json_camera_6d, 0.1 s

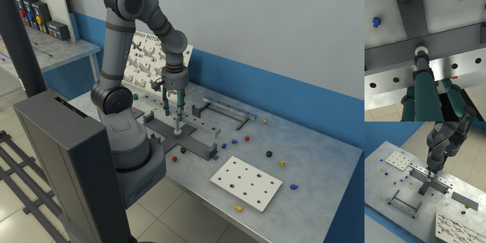R -25 -33 1098, 1 79 61, 99 9 -14, 57. Base. Camera 777, -1 -79 -61
{"arm": {"position": [-0.025, -0.033, 1.098], "rotation": [0.165, -0.601, 0.782, 0.986, 0.094, -0.137], "gripper": 0.057}, "base": [0.000, 0.000, 0.000]}

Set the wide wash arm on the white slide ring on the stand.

{"arm": {"position": [-0.025, -0.024, 1.105], "rotation": [0.166, -0.602, 0.781, 0.986, 0.094, -0.138], "gripper": 0.045}, "base": [0.000, 0.000, 0.000]}
